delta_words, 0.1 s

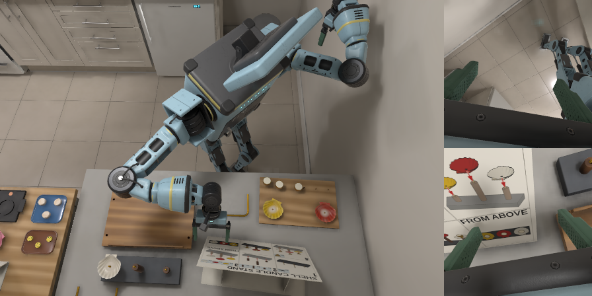R -66 1213 229, -4 84 -55, -100 -1 7, 110. L 454 1003 1061, -1 100 1, -73 0 -68, 110. Base. Camera 1378, -2 89 45, 100 2 0

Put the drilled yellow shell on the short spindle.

R right 51 away 23 cw 1 L right 0
